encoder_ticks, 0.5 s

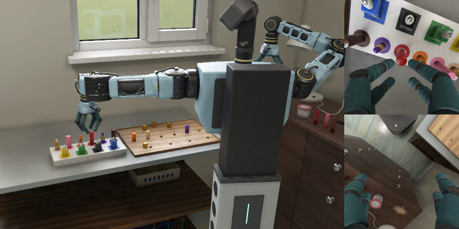R joints 120 57 -95 107 112 -105 -3, 422 -239 1121, 0 0 -100, 57 82 0, 112, tips 19 -66 131, 19 66 131, -19 66 131, -19 -66 131. L joints 94 100 -105 91 89 -79 -61, 345 584 881, 0 0 -100, -60 80 0, 22, tips 18 18 132, 19 -20 131, -19 -20 131, -19 21 131. Torso joints 681. Base. Camera -1201 407 1552, 92 -12 -36, -11 -99 3
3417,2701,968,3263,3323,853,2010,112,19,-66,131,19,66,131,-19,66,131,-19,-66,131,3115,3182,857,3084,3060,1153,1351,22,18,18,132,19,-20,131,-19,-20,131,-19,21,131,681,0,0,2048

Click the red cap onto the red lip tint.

3417,2701,968,3263,3323,853,2010,112,19,-66,131,19,66,131,-19,66,131,-19,-66,131,3115,3185,867,3087,3060,1141,1351,0,18,6,132,19,-6,131,-19,-6,131,-19,6,131,681,0,0,2048
